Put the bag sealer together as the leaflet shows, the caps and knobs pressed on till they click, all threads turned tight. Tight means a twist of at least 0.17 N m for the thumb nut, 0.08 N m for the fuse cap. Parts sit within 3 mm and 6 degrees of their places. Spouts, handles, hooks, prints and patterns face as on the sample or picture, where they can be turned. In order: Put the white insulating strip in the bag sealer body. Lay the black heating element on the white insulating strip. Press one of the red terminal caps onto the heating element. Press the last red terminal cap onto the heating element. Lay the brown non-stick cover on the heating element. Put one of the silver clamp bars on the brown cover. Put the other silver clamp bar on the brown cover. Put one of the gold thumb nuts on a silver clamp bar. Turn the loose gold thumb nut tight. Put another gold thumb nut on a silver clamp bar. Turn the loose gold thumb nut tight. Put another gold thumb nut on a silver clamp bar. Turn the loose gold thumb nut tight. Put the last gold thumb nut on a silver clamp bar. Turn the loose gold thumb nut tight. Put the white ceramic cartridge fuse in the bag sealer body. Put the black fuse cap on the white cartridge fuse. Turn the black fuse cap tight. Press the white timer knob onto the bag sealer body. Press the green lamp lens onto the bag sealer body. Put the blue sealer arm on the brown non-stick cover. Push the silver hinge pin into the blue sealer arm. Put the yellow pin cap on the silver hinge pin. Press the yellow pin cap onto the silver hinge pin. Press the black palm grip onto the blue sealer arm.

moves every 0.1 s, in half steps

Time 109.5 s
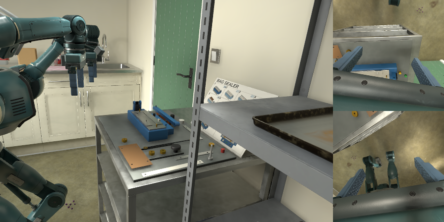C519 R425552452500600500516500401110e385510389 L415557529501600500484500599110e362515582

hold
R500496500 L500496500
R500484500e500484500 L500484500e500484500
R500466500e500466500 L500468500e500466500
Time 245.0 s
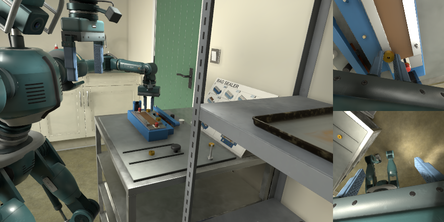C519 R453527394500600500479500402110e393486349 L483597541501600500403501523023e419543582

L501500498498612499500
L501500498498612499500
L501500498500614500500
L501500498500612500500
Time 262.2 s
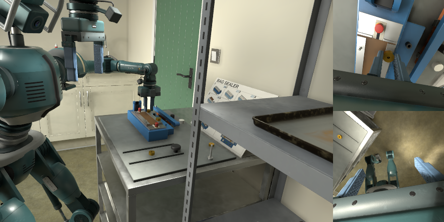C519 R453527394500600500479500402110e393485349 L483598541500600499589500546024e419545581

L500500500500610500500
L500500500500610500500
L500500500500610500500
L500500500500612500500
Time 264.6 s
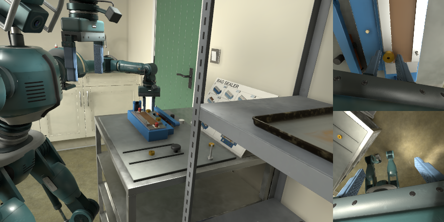C519 R453527394500600500479500402110e393485349 L483598541501600499401500487033e419545581

hold
hold
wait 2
L500492500
L500480500
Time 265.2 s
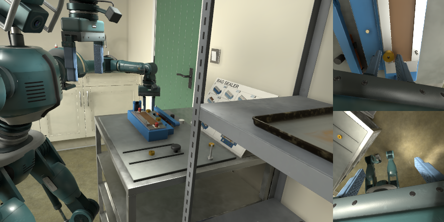C519 R453527394500600500479500402110e393485349 L483597541501600499401501487032e419545581

L500462500
L500452500
L500456500
L500472500
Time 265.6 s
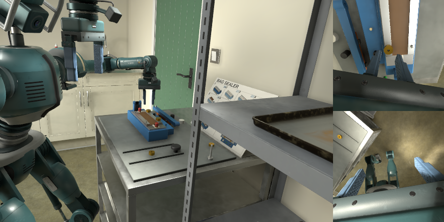C519 R453527394500600500479500402110e393485349 L483588541501600499401501487032e419545581

L500486500
hold
hold
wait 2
B501499500
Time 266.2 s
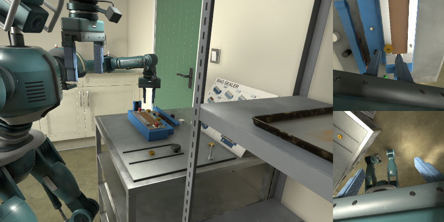C519 R453527394500600500479500402110e393485349 L483587541501600499401501487032e420545581

B503496500
B507490500
B512484500
B517477500
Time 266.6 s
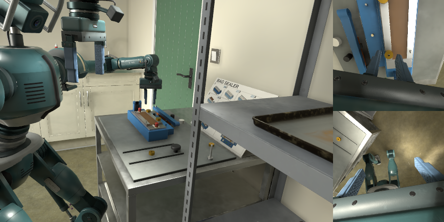C519 R456527388500600500479500402110e395485344 L485587535501600499401501487032e422545577

B521472500
B524468500
B526466499
B526466499
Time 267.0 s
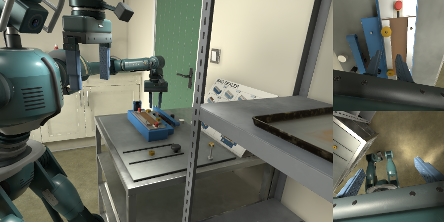C519 R463527372500600500479500402110e402485329 L493587519501600499401501487032e429545562

B525467500
B523469500
B520473500
B516478500
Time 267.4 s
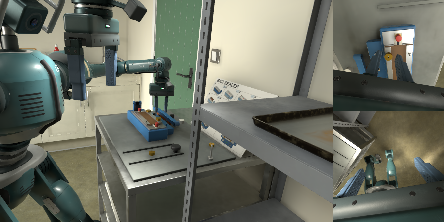C519 R470527357500600500479500402110e409485314 L500587504501600499401500487032e436545546

B512485500
B507491500
hold
hold
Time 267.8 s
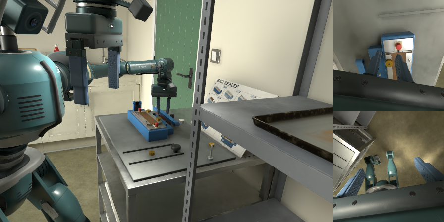C519 R472527353500600500479500402110e412485308 L502587501501600499401500487032e439545541

hold
hold
hold
hold
hold
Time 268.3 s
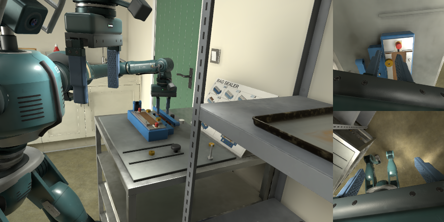C519 R471527354500600500479500402110e412485309 L502587501501600499401501487032e438545541

L500500500500468500508
L500500500500434500500
L500500500500410500500
L500500500500398500500
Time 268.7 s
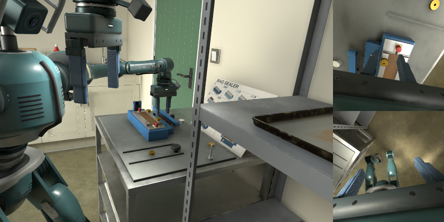C519 R471527354500600500479500402110e412485309 L502587501501600499414500448040e438545541

L500500500500392500500
L500500500499392502500
L500500500499404502500
L501500498500422500500
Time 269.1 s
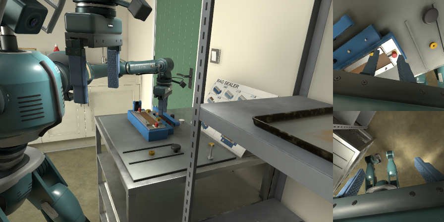C519 R471527354500600500479500402110e412485309 L502587501500600499474499403040e438545541

L507502498500452500500
L514506496500476500500
L528510492500482500500
L543514487502478501500
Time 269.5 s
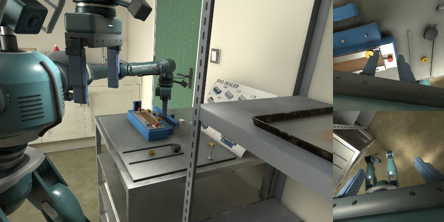C519 R471527354500600500479500402110e412485309 L505588500501600499501499400040e442547540

L557520483502470501500
L564524481501466498500
L567526481501464498500
L567526481500464500500
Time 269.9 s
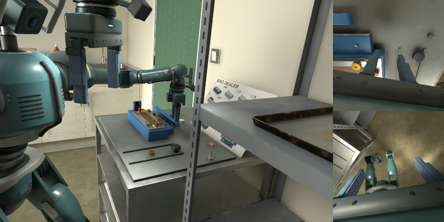C519 R471527354500600500479500402110e412485309 L518593496500600499525499403040e454556532

L568524480500464500500
L569526478501462498500
L568526480501462498500
L570526481501464498500
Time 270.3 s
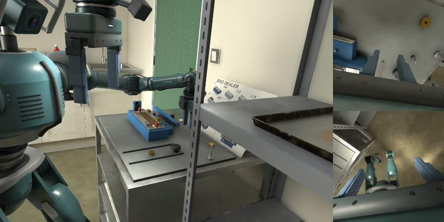C519 R471527354500600500479500402110e412485309 L533598492500600499551500414040e465560521

L570526481501464498500
L568526480501464498500
L570528481500464497500
L568528482500464497500
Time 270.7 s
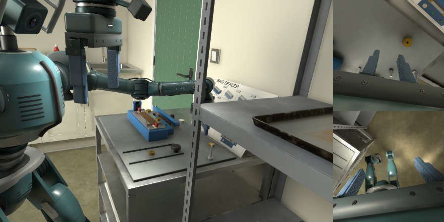C519 R471527354500600500479500402110e412485309 L548604487500600500572500431040e476561507

L560526483501468498500
L549524487501474498500
L533520492501484498500
L518516497500490497500
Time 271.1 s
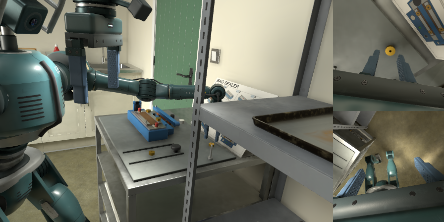C519 R471527354500600500479500402110e412485309 L558610484500600500584500446040e483558494

L508508499
hold
L501500498500500500500
hold
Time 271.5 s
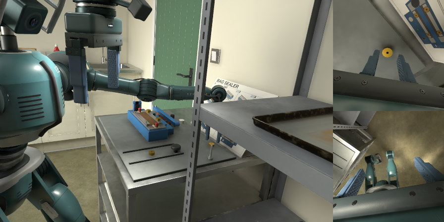C519 R471527354500600500479500402110e412485309 L559611484501600500585500448040e484558492

hold
hold
L497506503
L497514503
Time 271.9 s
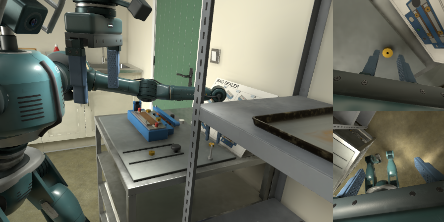C519 R471527354500600500479500402110e412485309 L559612484500600500585500448040e484558493

L497520503
L497522503
L499518502
L500510500
